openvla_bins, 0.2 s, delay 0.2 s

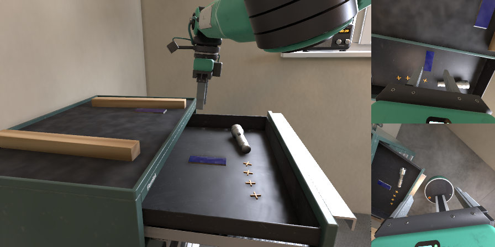R 400 -331 841, 2 95 32, 83 -19 53, 110. L 44 -60 667, -7 94 32, 18 -31 93, 54. Camera 1182, -1 -95 -32

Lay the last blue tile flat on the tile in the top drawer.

128 128 128 128 128 128 255 99 120 152 126 129 124 125
